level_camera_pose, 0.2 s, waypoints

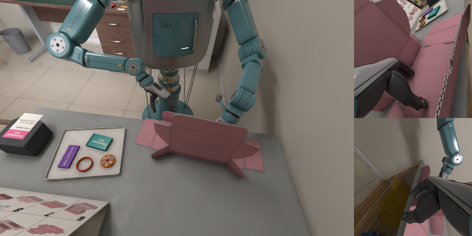R -41 564 502, 1 94 -35, 97 -9 -21, 52, tips 15 13 124, 21 80 126, 4 81 125. L 161 576 338, 1 100 -2, 71 1 71, 77, tips 16 -1 125, 22 -93 125, 5 -94 125. Base. Camera 1333, 4 77 63, 100 -5 0
R490641376501594465597491479052t500500500i500500500m500500500 L540644335501600498571501571077t500500500i500500500m500500500 B500500500

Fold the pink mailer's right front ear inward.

R490643360502597475596491472053t500500501i500501500 L540648336502600502571498570075t504496501m501498502
